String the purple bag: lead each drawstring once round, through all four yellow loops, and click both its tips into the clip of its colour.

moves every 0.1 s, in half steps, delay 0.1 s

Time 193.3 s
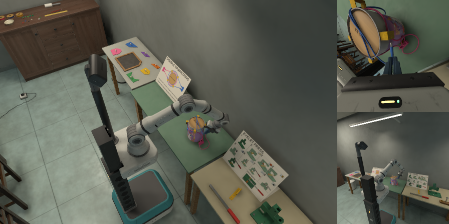C549 R567887535452587512584549478003e526776510

hold
hold
hold
hold
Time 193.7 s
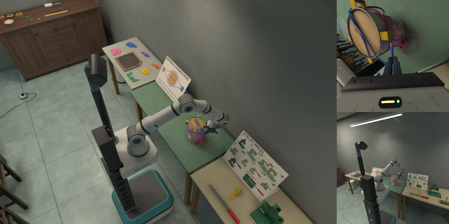C549 R567887535452587512584549478003e526776510

hold
hold
hold
hold
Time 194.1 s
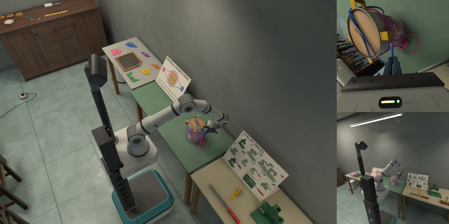C549 R567887535452587512584549478003e526776510

hold
hold
hold
hold
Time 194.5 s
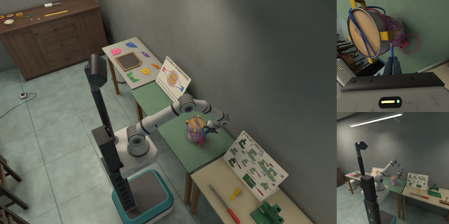C549 R567887535452587512584549478003e526776510

hold
hold
hold
hold
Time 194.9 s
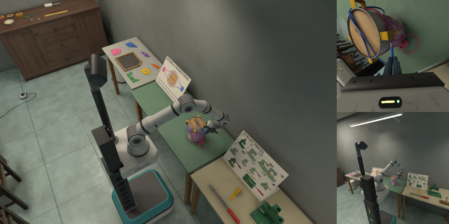C549 R567887535452587512584549478003e526776510

hold
hold
hold
hold
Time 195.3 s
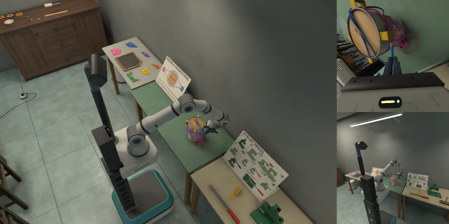C549 R567887535452587512584549478003e526776510

hold
hold
hold
hold
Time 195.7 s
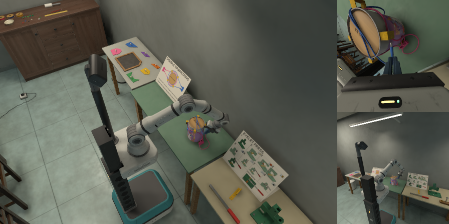C549 R567887535452587512584549478003e526776510

hold
hold
R498500516504500515500
R498500530508500530500
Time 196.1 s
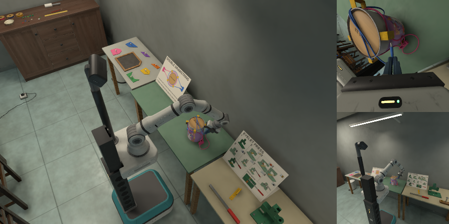C549 R567887535452587512584550478003e526776510

R502504536509498533500
R506504533508500527500
R505502528506500519500
R505502523504500512500
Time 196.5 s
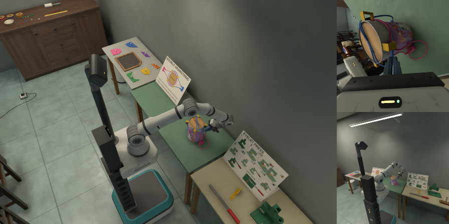C549 R568888542435574516572567482003e532789513

R505506521
R503506517500500503514
R500504510502500501506
hold
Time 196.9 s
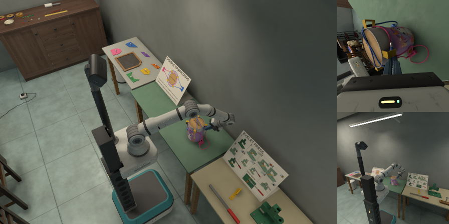C549 R569889546431571517569570483004e534795515

hold
hold
hold
R512490496499502494500
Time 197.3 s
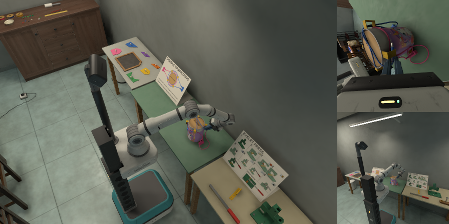C549 R569889546431571517569571483008e534796515

R525482493498502489500
R534474490496500485500
R532478493495500487500
R524486517497500490500
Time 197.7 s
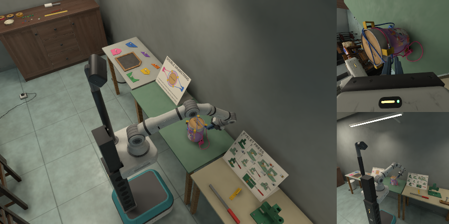C549 R574885545437576516574565481008e534793514

R518496544499500494500
R513500561
R511502557500500497500
R507500535
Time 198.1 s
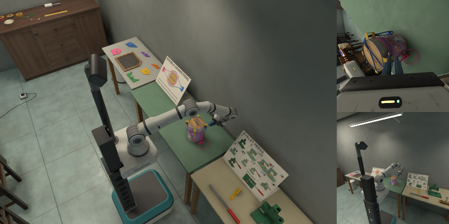C549 R578884554440579515576562481008e533796518

hold
hold
hold
hold
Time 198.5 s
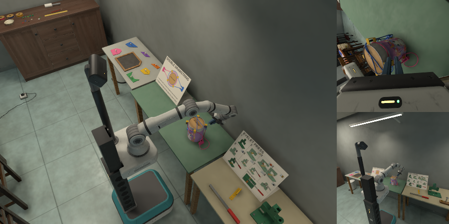C549 R578884556441579515577561481008e533798520

hold
R500498500
R494502501501500506500
R484508501504500518500
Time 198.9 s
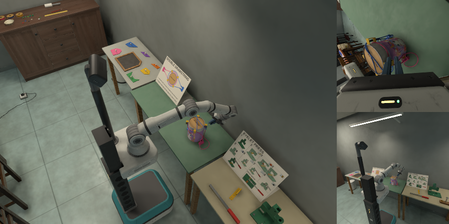C549 R578884556440579515576561481008e533798520

R477514501506500529500
R474516502509500533500
R474514502508502530500
R479510502507502525500
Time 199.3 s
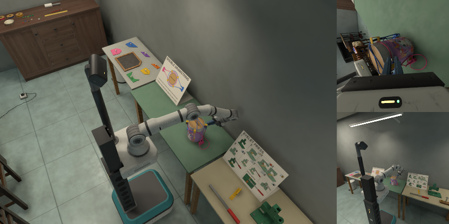C549 R574887557426565518563576484008e536807520

R486508502504500518500
R492506501503500510500
R496502502502500504500
hold
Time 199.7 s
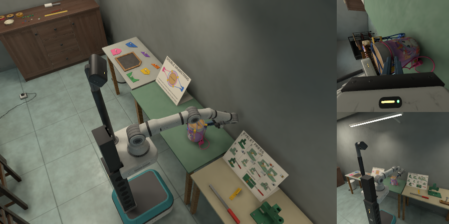C549 R571888557420556521555583486008e538815520

hold
hold
R498500499500500500492
hold
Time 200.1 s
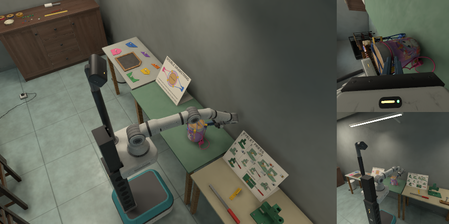C549 R571888557420556521554583486008e538816520

hold
hold
hold
hold
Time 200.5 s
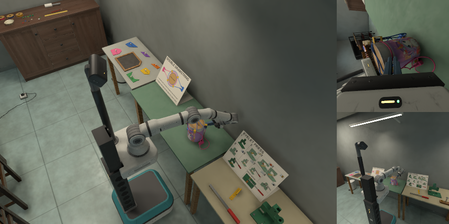C549 R571888557420556521554583486003e538815519

hold
hold
R507498515495500479500
R514496529489500460500
R515490535485500445500
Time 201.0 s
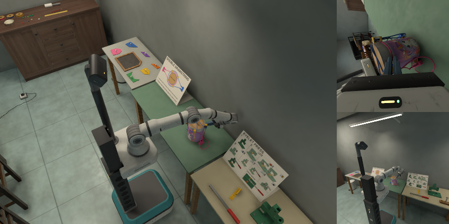C549 R572889558422559520558580485003e537813520

R514494532484500442500
R515492530486498441500
R513490534486494444500
R507484542490482449500
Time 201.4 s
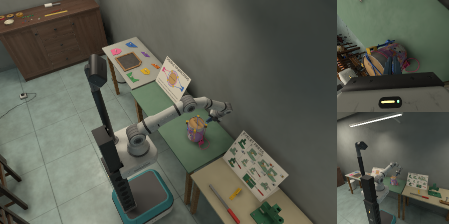C549 R574888565451586512584551479003e529791526

R500480549492470455500
R492476553496456468500
R483474554499448477500
R482472553500444483500
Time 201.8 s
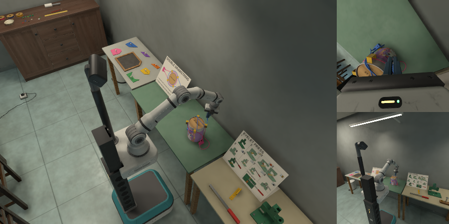C549 R575884574479598501598521495003e518778533

R481470555502444484500
R481470555503444485500
R481472555505444486500
R480472552506444487500
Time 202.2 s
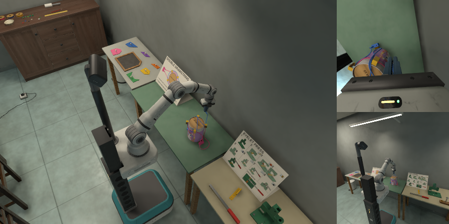C549 R571878585491600497593509534003e511773539

R481472551508446489500
R489482534506466492500
hold
R500500500
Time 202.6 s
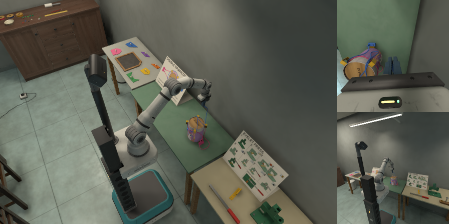C549 R567873595500600500576500564003e505770542

hold
R498498499500500500500
hold
R497502493
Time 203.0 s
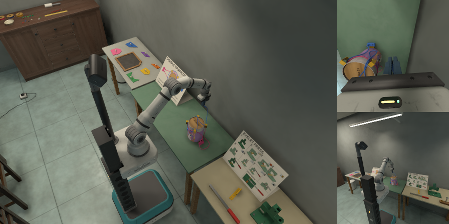C549 R567873595500600500576500565003e505769542

R487508466
R474516433
R468520414
R467522415502498501500
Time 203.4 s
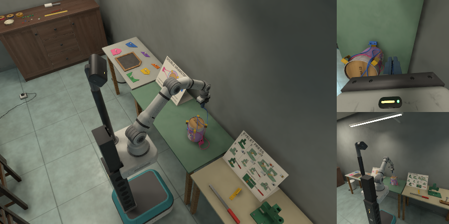C549 R565875589500600500576500565003e504766539

R475528438
R482532460499496502500
R481524475497486500500
R476514478498476499500
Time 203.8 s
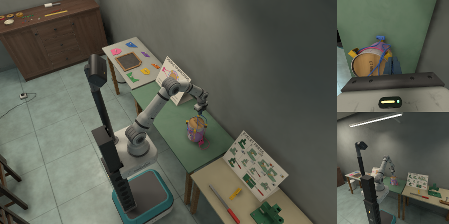C549 R559880575500600501575500566003e503761533

R472502478500470500500
R467500477500466500500
R469500478500464500500
R467500477500462500500
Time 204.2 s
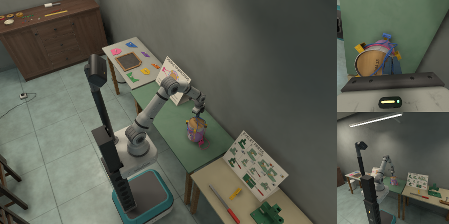C549 R554882571500600500560500580003e501758531

R469500475500458500500
R469500475499452502500
R470500476500450500500
R472500478500454500514
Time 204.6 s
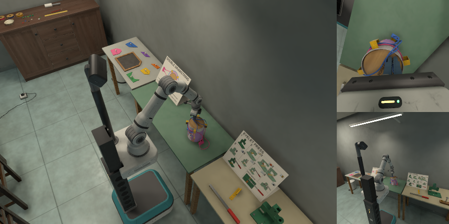C549 R548882566500600500534500594003e497754529

R482500485500470500511
hold
hold
hold
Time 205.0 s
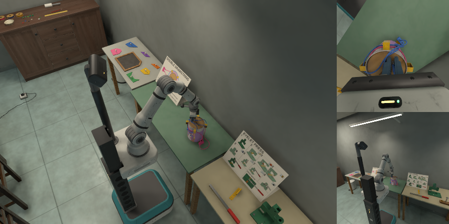C549 R544882563500600500512500599013e495752527

hold
hold
hold
R503486500500514500500
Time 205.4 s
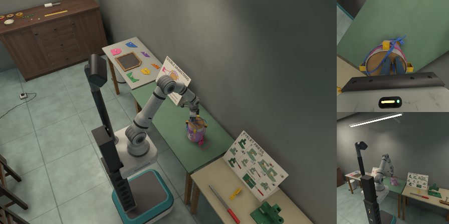C549 R544882563500600500512500599014e495752527

R506476499500532500505
R511478498500562500500
R514492498500586500500
R517500497500602500500
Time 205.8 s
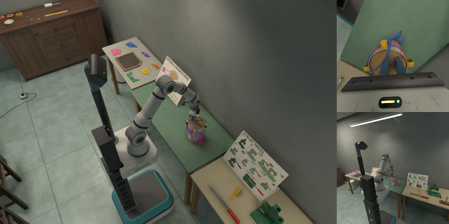C549 R545879563500600500534500594019e494751526

R518500498500606500500
R520498497500606500500
R520500497502606501500
R520502497502608501500
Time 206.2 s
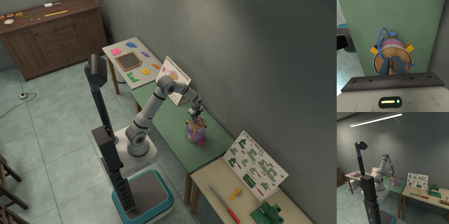C549 R549879562500600500588500547019e496752526

R520500497500608500500
R518500498500606500500
R518500498500606500500
R520500497500606500500
